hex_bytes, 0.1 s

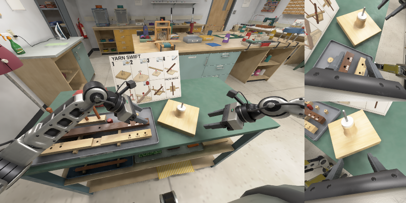R 266 386 289, -52 78 35, 57 0 82, 72. L -45 348 289, 60 77 24, 37 0 -93, 64. Base. Head -13 43. Camera 462, 0 68 74, 100 0 0

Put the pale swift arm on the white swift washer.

80080080080080080057D7138067557D68048396BB800800800800800
